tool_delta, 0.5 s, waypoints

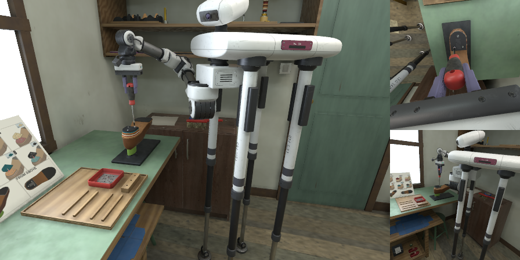R -292 182 1003, 1 100 3, -100 1 4, 31. Base. Camera 521, 1 35 94, 100 -2 0

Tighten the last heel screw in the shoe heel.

R502501499496500359491 B500500500
